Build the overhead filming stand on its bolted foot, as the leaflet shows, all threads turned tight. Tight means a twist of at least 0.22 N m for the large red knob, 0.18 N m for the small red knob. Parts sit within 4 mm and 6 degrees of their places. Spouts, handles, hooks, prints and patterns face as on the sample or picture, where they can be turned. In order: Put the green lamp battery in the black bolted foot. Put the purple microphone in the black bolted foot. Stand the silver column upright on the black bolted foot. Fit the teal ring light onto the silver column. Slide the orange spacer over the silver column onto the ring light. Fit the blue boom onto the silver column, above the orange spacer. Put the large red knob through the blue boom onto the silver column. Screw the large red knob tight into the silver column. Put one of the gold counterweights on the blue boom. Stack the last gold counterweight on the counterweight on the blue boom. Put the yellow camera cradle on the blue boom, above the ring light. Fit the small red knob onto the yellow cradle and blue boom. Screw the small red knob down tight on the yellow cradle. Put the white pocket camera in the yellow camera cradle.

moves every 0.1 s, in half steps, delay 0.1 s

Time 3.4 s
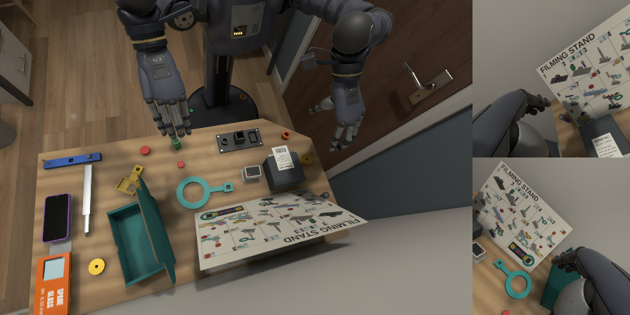C567 R476607322500600500537500407096t515488623i521606624m504606625r487607622l472604602e406574395 L569617321500600500462500593096t515512623i521394624m504394625r487393622l472396602e611599399

hold
R491504508496500499500
R479510521493498496500
R463518530488494492500
R449526530481492488500
R449526522481492488500
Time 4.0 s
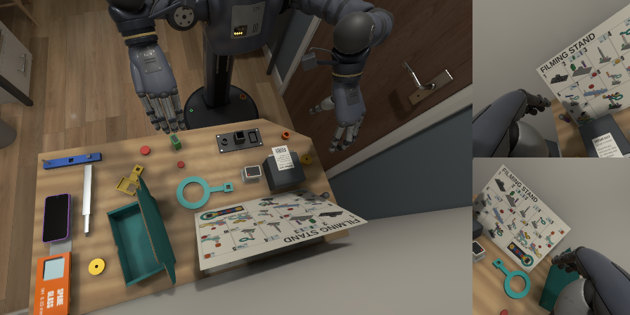C567 R471610326504600493540491409096t515488623i521606624m504606625r487607622l472604602e398583398 L569617321500600500463500593096t515512623i521394624m504394625r487393622l472396602e611599399

R458516506484490491500
R463502491487490494500
R461484477490490497500e517604451
R459474477496490501500
R466478508501492504500
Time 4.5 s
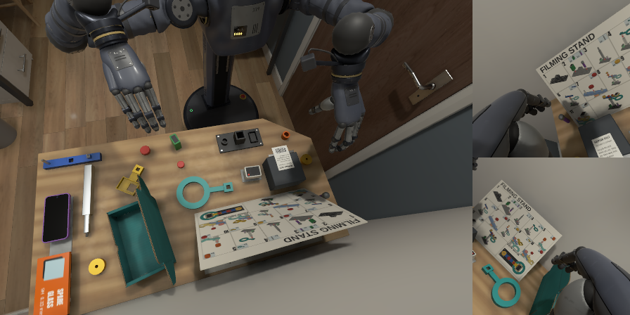C567 R460611324514597480547476415096t515488623i521606624m504606625r487607622l472604602e393624388 L569617321500600500462500593096t515512623i521394624m504394625r487393622l472396602e611600399

R480486544506494506500
R493502569517494514500
R500512580524496518500
R503514578522498515500
R502512566517500512500
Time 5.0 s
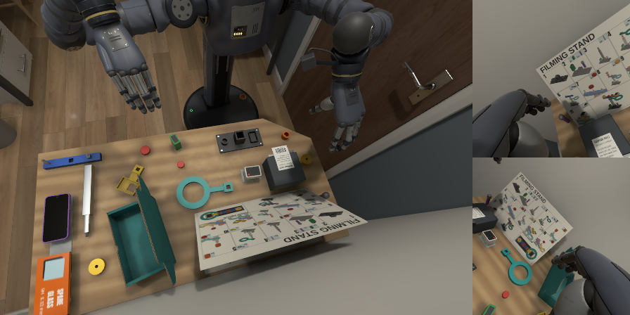C567 R456610339505600493553492415096t515488623i521606624m504606625r487607622l472604602e392622389 L569617321500600500463500593096t515512623i521394624m504394625r487393622l472396602e611600399

R499510544510500507500
R497506524505500504500
R497504510
R499502504502500501500
hold
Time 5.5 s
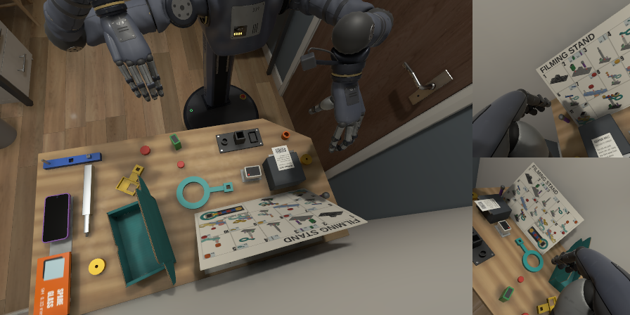C567 R455612348500600499553500415096t515488623i521606624m504606625r487607622l472604602e392623389 L569617321500600500463500593096t515512623i521394624m504394625r487393622l472396602e611600399

hold
B499500498
B495500490
R500498500 B489500477
R497498503 B481501462
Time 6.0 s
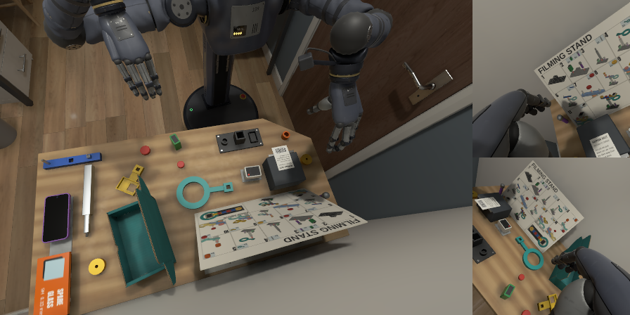C567 R453612350499600500551500414096t515488623i521606624m504606625r487607622l472604602e391622391 L566617321500600500464500593096t515512623i521394624m504394625r487393622l472396602e610600399

R494498506 L492496506 B475501449
B470502439
B467502433
L500498500 B465502429
R501498503 B464502429
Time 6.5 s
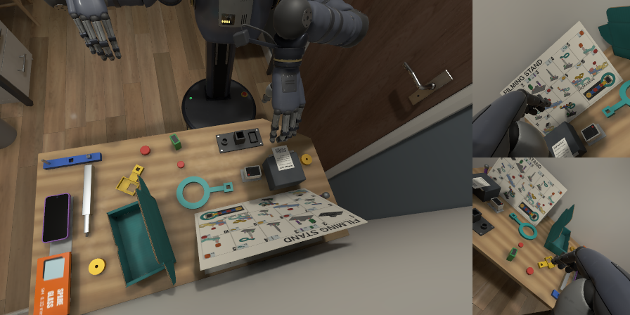C567 R425612381500600500532500405096t515488623i521606624m504606625r487607622l472604602e375622429 L529617328500600500485500599096t515512623i521394624m504394625r487393622l472396602e591600394

B465502430
B468502436
B473502444
B478501456
B484501469
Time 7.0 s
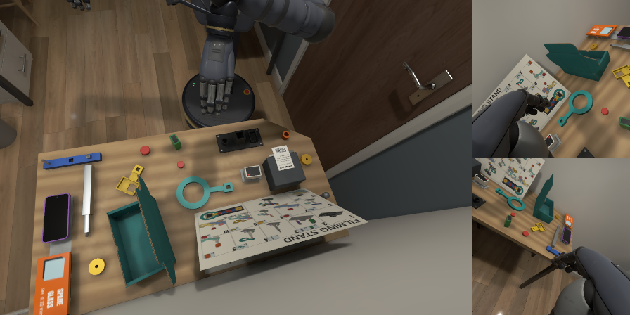C567 R403612421500600500508500400096t515488623i521606624m504606625r487607622l472604602e366623482 L491617345500600500510500600096t515512623i521394624m504394625r487393622l472396602e566599393

L506502495 B491501483
R504500495 B500500492
L506504495 B511500489
B524500476
R497504495 L495504494 B536499462
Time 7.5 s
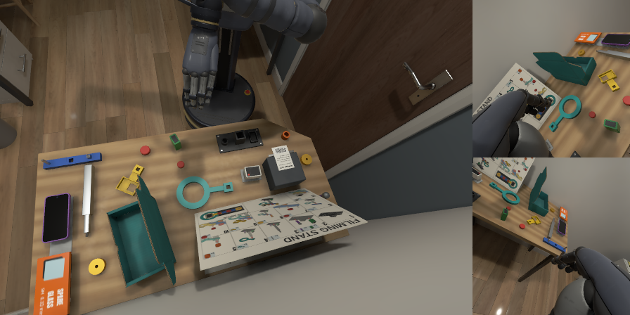C567 R400611428499600500501500400096t515488623i521606624m504606625r487607622l472604602e366622495 L483617346500600500516500599096t515512623i521394624m504394625r487393622l472396602e560600392

B547498450
B555497443
B560497439
R500500500 B562497438
B562497438
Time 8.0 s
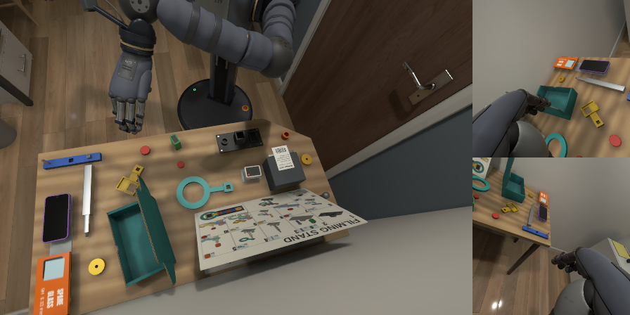C567 R381612423500600500482500402096t515488623i521606624m504606625r487607622l472604602e362622495 L446617326500600500535500594096t515512623i521394624m504394625r487393622l472396602e533600359

B558497441
B551497447
B542498457
B530499470
B517499484
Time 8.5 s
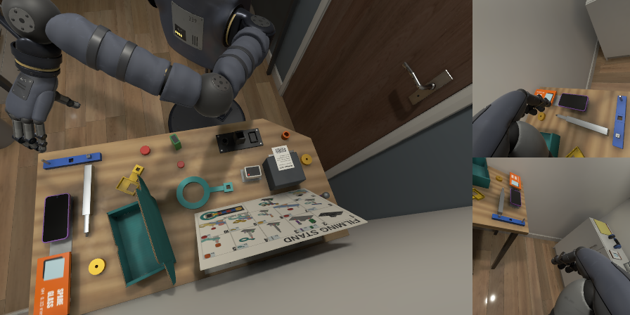C567 R361612422500600500463500407096t515488623i521606624m504606625r487607622l472604602e357623497 L406617314500600500553500585096t515512623i521394624m504394625r487393622l472396602e496600328

R506496500 L508496502 B506499496
R506496502 B500499509
B499499520
L503500499 B500499532
R500502494 L502502494 B500499542
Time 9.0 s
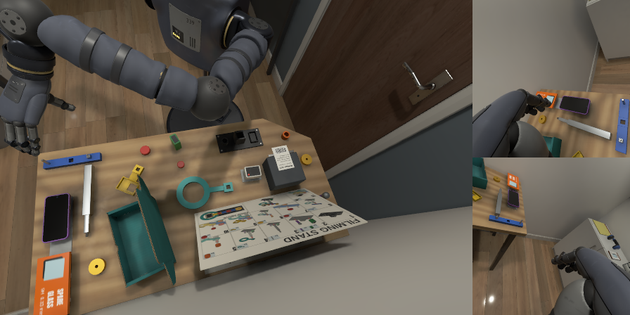C567 R361612418500600500464500407096t515488623i521606624m504606625r487607622l472604602e355622494 L408617311500600500551500586096t515512623i521394624m504394625r487393622l472396602e494600324

B500499551
B500499559
L504498501 B500499566
R501500498500498500500 B500499571
B500499575
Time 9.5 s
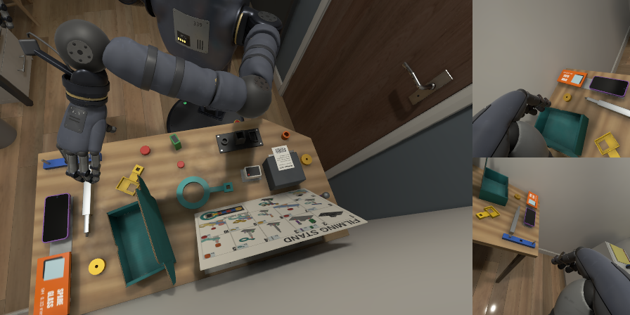C567 R369612391500600500486500401096t515488623i521606624m504606625r487607622l472604602e348622467 L438617297500600500531500595096t515512623i521394624m504394625r487393622l472396602e517600328

L503500499 B501499577
B501499578
B500499577
B500499575
B500499570
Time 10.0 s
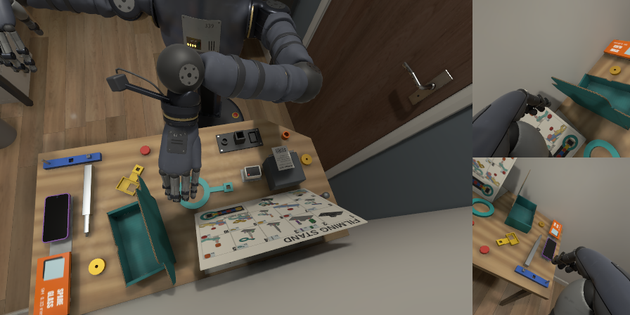C567 R389612359500600500515500401096t515488623i521606624m504606625r487607622l472604602e346622426 L483617289500600500503500600096t515512623i521394624m504394625r487393622l472396602e549600342

B501499565
B501499558
L497500501 B501499549
B500499540
R497498503 B500499529
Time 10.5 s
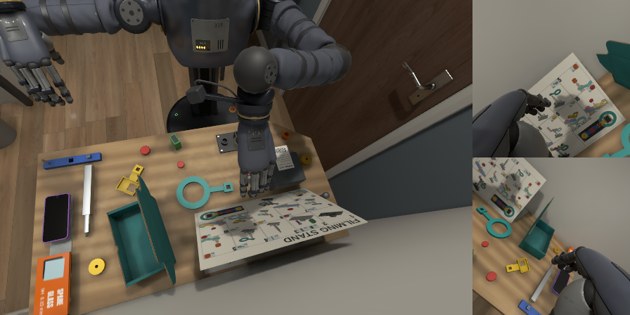C567 R410612340500600500537500407096t515488623i521606624m504606625r487607622l472604602e354622394 L516617292500600500481500598096t515512623i521394624m504394625r487393622l472396602e571600360

L497498501 B500499518
R497500503500502500500 L496500499
hold
hold
hold
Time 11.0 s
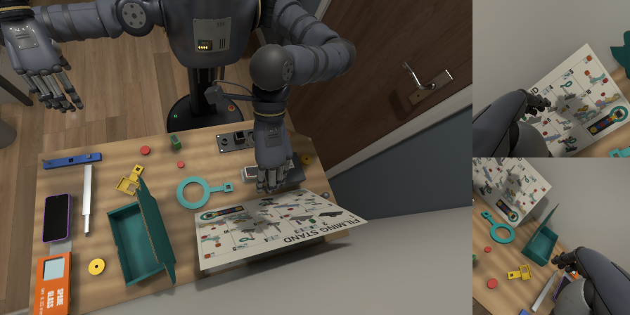C567 R414612337500600500540500408096t515488623i521606624m504606625r487607622l472604602e357622386 L522617294500600500476500597096t515512623i521394624m504394625r487393622l472396602e575600365

hold
B500500500
Lr500502500
Li501500500m501500500r500520501l501508504
Li502500500r501552487l503537506
Li502500500m502500500r502561457l507561486
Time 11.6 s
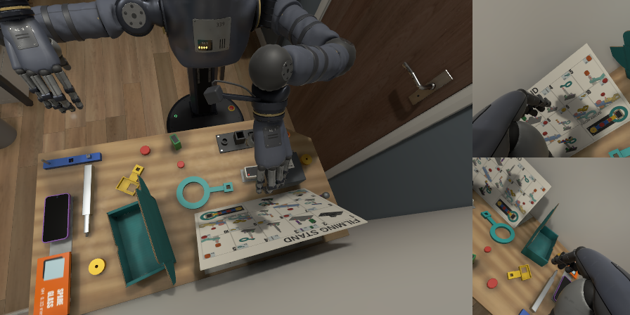C567 R414612337500600500540500408096t515488623i521606624m504606625r487607622l472604602e357622386 L522617294500600500476500597096t515512623i521394624m504394625r488400622l472398603e575600365

Lr502540448l506552460
Lr502512463l504525456
Lr501501488l500503475
Lr500500498l500500492
L497502501500502500500t500496501i500507501m500504500r500500497l500499495
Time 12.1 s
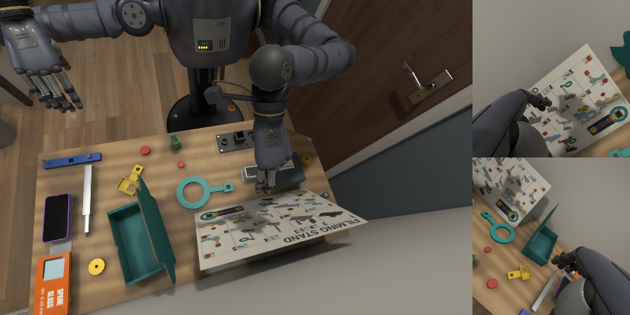C567 R414612337500600500540500408096t515488623i521606624m504606625r487607622l472604602e357622386 L522617294500600500476500597096t515512623i523394624m506394625r490460569l479462564e575600365

L484518512498508499500t500488501i500515501m500512500
L468538523498516499500i501514500m500512500
L453554529498524499500t500487500i501511500m500512500
L446560533496532501500t500488500i500511500m500512500
L442564536496536501500t500488500i500506500m500512500
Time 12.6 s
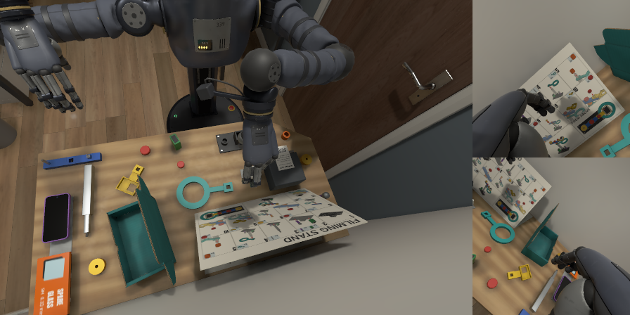C567 R414612337500600500540500408096t515488623i521606624m504606625r487607622l472604602e357622386 L516624298500600499487501599075t515499624i524411625m506407625r490460566l478461560e577604364

L442562538495536503500t500494500i500505500m500505500
L441560542495536503500t500499500i500501500
L439558546493538502500t500495500i500504500m500502500r500500499l501500499e508536500
L435554553494538505500t500498500i500501500l501500500
L435548559494536505500t500495500i500503500m500503500
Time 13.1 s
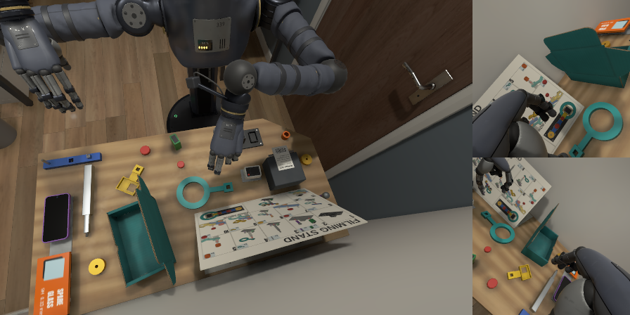C567 R414612337500600500540500408096t515488623i521606624m504606625r487607622l472604602e357622386 L499641309498600493522507597055t515488624i524419625m506417625r490460566l479461559e579616364

L435544561494536505500t500501500i500499500m500501500
L437542560494536505500
L440542559494536505500
L441542555494536505500
L443544549496538505500e488532498
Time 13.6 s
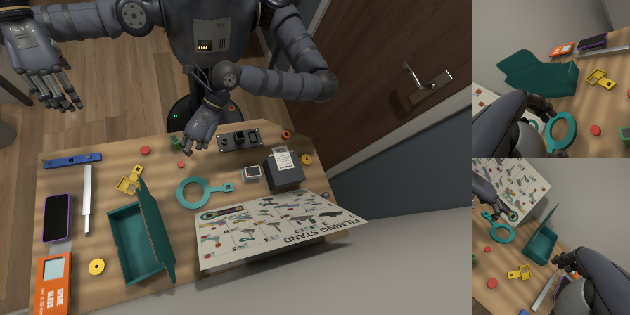C567 R414612337500600500540500408096t515488623i521606624m504606625r487607622l472604602e357622386 L482653325491599489553514584052t515487624i524420625m506419625r490460566l479461559e578626363

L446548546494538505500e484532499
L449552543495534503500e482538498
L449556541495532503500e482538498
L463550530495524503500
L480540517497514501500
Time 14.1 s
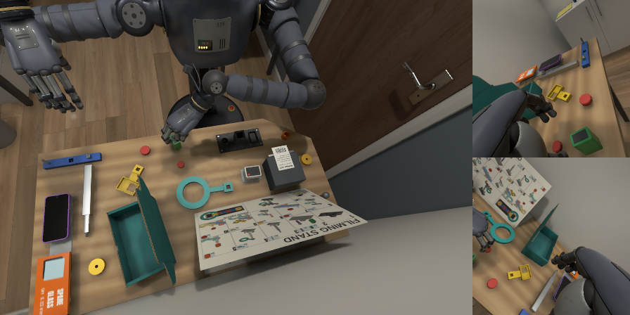C567 R414612337500600500540500408096t515488623i521606624m504606625r487607622l472604602e357622386 L466667337485598489577519561052t515487624i524420625m506419625r490460566l479461559e573636362

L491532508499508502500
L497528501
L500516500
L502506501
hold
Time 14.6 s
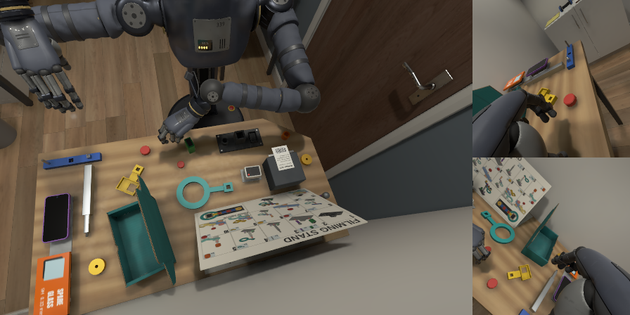C567 R414612337500600500540500408096t515488623i521606624m504606625r487607622l472604602e357622386 L463675340483598488581521555052t515487624i524420625m506419625r490460566l479461559e572642363

hold
L513480498501502498500
L528464496503504499500
L538470493503506499500
L541486490501508498500
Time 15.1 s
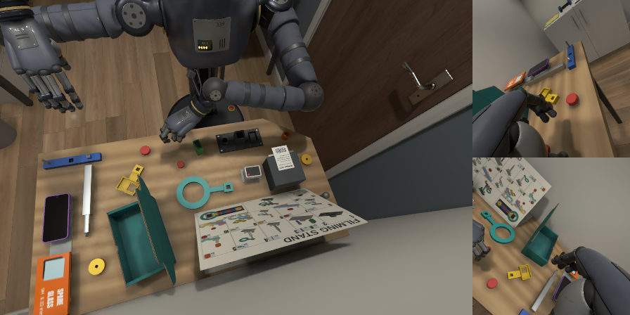C567 R414612337500600500540500408096t515488623i521606624m504606625r487607622l472604602e357622386 L466672339483598489582520554052t515487624i524420625m506419625r490460566l479461559e575639364

L552498483
L559504479497504501500
L542510486
L521516494500500500500
L507524498
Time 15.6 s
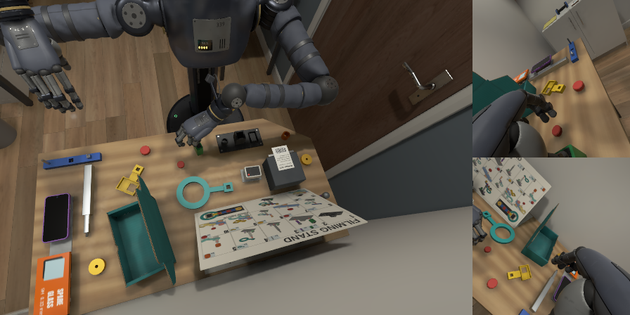C567 R414612337500600500540500408096t515488623i521606624m504606625r487607622l472604602e357622386 L479671335483598489584521550052t515487624i524420625m506419625r490460566l479461559e586637369

L501526498
L500516500
hold
hold
hold
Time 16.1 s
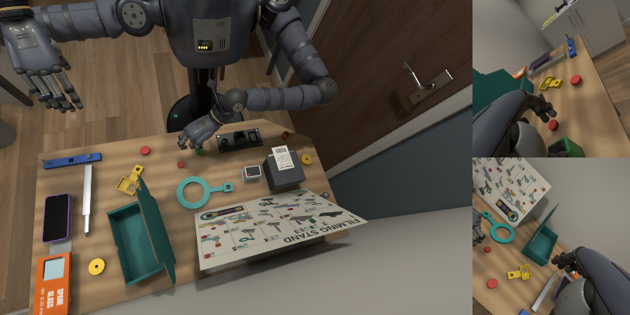C567 R414612337500600500540500408096t515488623i521606624m504606625r487607622l472604602e357622386 L480676335483598490584520550052t515487624i524420625m506419625r490460566l479461559e587639370

L509492497
L518484491499502502500e517480505
L521482494499504502500e518482508
L518488502500506500500e516490509
L511508504e510502507
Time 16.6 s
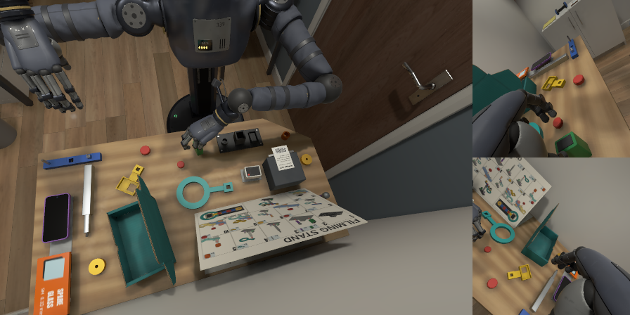C567 R414612337500600500540500408096t515488623i521606624m504606625r487607622l472604602e357622386 L484673334482598490585521548052t515487624i524420625m506419625r490460566l479461559e590637371

L504524501e505512506
L500520500
hold
L500500500
hold
L500502500t500496500i500504500m500504500
L500516500t500495500i500505500m500505500
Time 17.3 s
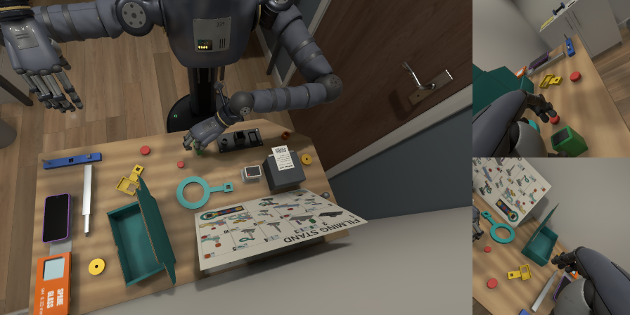C567 R414612337500600500540500408096t515488623i521606624m504606625r487607622l472604602e357622386 L484676334482598490586520547052t515487624i524420625m506419625r490460566l479461559e591638372

L500532500t500495500i500505500m500505500
L499534502t500496500i500505500m500505500
L499528502t500496500i500505500m500505500
L500516500t500496500i500505500m500505500
Lt500496500i500505500m500505500
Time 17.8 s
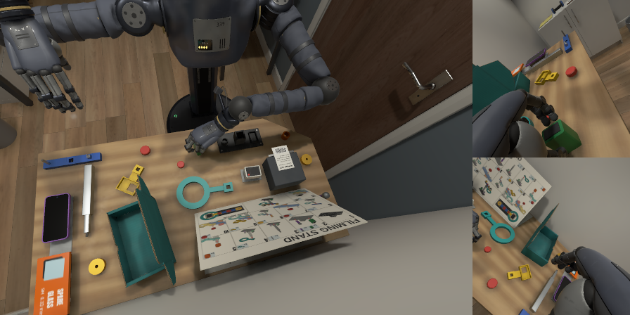C567 R414612337500600500540500408096t515488623i521606624m504606625r487607622l472604602e357622386 L484683334482598490586520547038t515481624i524427625m506427625r490460566l479461559e591642373

Lt500496500i500505500m500505500
Lt500496500i500505500m500505500
Lt499496500i500505500m500505500
Lt499496500i500505500m500505500
Lt500495500i500505500m500505500
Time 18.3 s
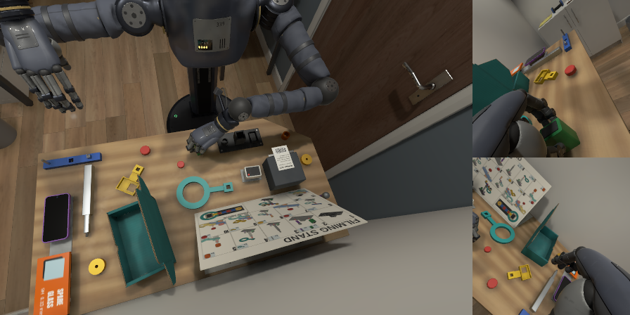C567 R414612337500600500540500408096t515488623i521606624m504606625r487607622l472604602e357622386 L484683334482598490586520547024t515475624i524435625m506435625r490460566l479461559e591643373

Lt500496499i500502499m500502499
Lt501486496i499506498m500506497r500500498l500500498
Lt502477492i498510496m500510495r500500497
Lt503474491i498512496m500511495r500500497l500500497
Li498513496m499513495r500500497
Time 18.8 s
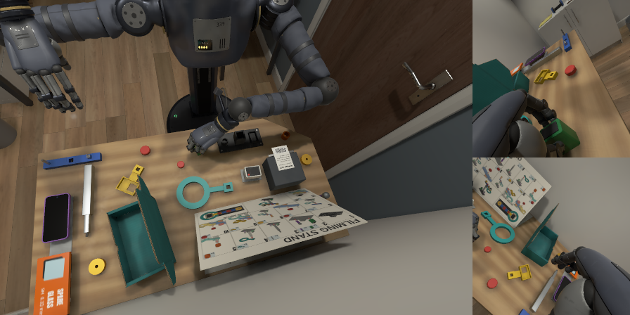C567 R414612337500600500540500408096t515488623i521606624m504606625r487607622l472604602e357622386 L484683334482598490586520547019t515472624i524438625m506438625r490460564l479461558e591643373

Lr500500497l501499498
Lr500500497l501499498
Lr500500497l500499498
hold
L502498501r500499498l500500498
L502484501
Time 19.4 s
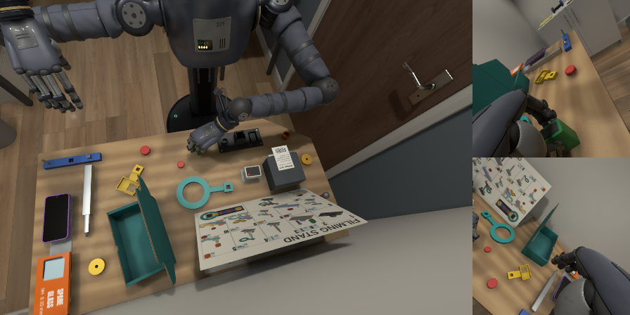C567 R414612337500600500540500408096t515488623i521606624m504606625r487607622l472604602e357622386 L484683334482598490586520547019t515472624i524438625m506438625r491460559l479459554e591643373

L502468501r499499498l500499498
L515458505500502500500
L532454512502504501500
L559448520500510500500t502475491r500498499
L581446528501514498500
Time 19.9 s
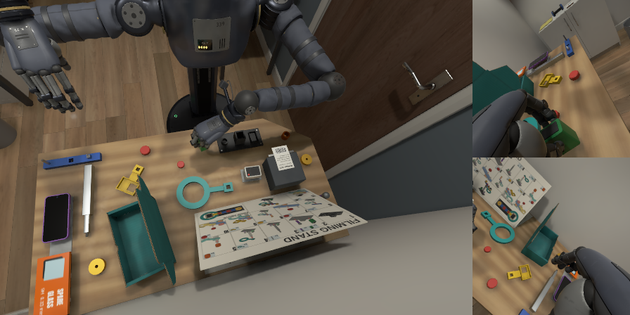C567 R414612337500600500540500408096t515488623i521606624m504606625r487607622l472604602e357622386 L489674336482598491587520545019t515472624i524438625m506438625r490459557l478459552e594638374

L592446529501516498500
L594450529501516498500
L595458532501514498500e561476574
L595468532503514499500e554482576
L592492529503514499500e546496575
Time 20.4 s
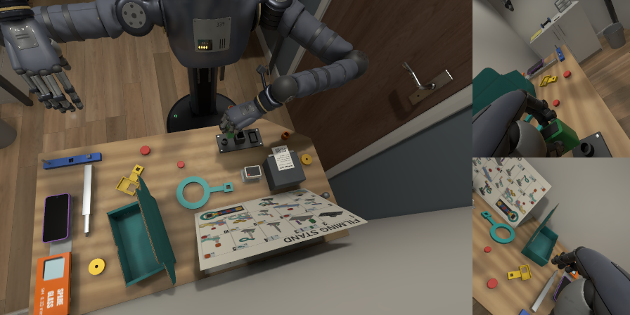C567 R414612337500600500540500408096t515488623i521606624m504606625r487607622l472604602e357622386 L514661344482598493592519533019t515472624i524438625m506438625r490457556l478458551e612629391

L585518524503512499500
L575542521503510499500
L566552517501508498500
L548550513501506498500
L529542509
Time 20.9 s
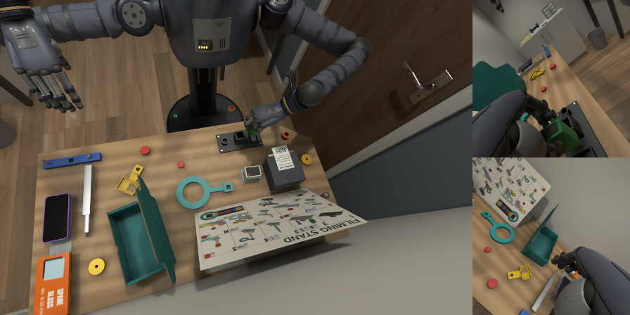C567 R414612337500600500540500408096t515488623i521606624m504606625r487607622l472604602e357622386 L535669350483598495595518524019t515472624i524438625m506438625r490457556l478458551e622632410

L513532504
L504524501
L500514500
hold
hold
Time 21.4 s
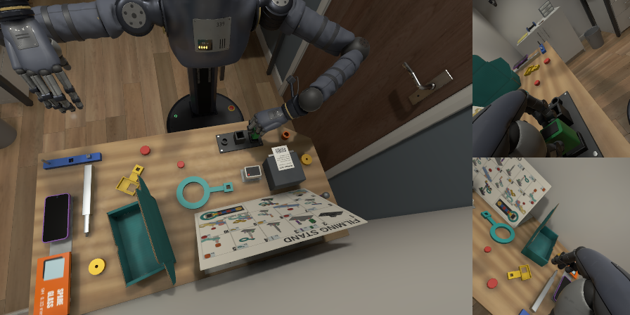C567 R414612337500600500540500408096t515488623i521606624m504606625r487607622l472604602e357622386 L537676351483598496596518524019t515472624i524438625m506438625r490457556l478458551e623634414

hold
L500500500
L501502498
L499506497501500498500
L499506497
L501506498
L500508500
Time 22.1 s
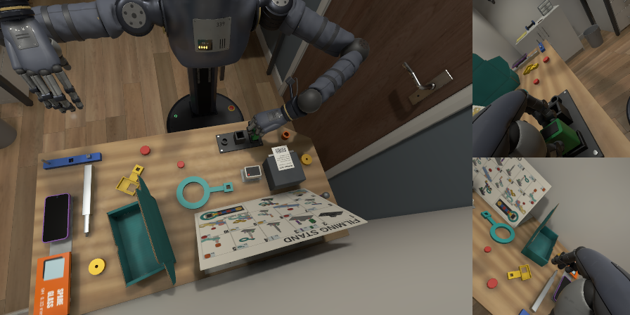C567 R414612337500600500540500408096t515488623i521606624m504606625r487607622l472604602e357622386 L537677350484599496596517524019t515472624i524438625m506438625r490457556l478458551e622635413

L500510500
L500510500
L500510500
L500510500
L500510500
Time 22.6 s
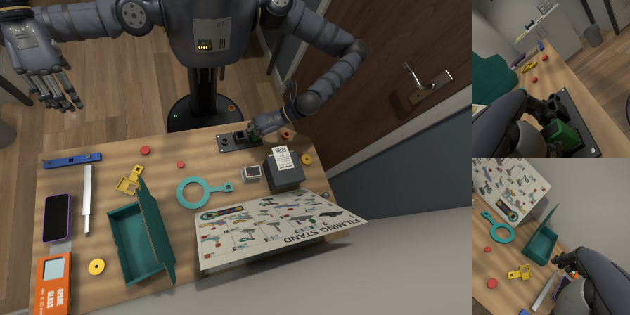C567 R414612337500600500540500408096t515488623i521606624m504606625r487607622l472604602e357622386 L537680350484599496596517524019t515472624i524438625m506438625r490457556l478458551e622636413

L500510500
L500508500
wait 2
Lt500487497i499506498m500506498
L500500500t500501500i500501500m500501500
Lt500501500i500499500m500499500
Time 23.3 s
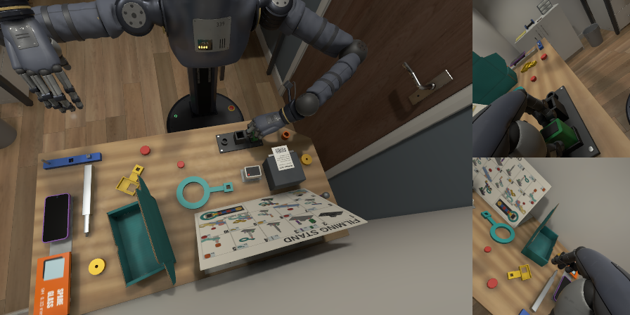C567 R414612337500600500540500408096t515488623i521606624m504606625r487607622l472604602e357622386 L537681350484599496596517524019t515472624i524438625m506438626r490457556l478458551e622637413

Lt500502500i500497500m500497500
Lt500503500i500496500m500496500
Lt500507500i500491500m500491500r500501502l500501502
Lt500505500i500493500r500503503l500501504
Lt500502500r500502506l500501503
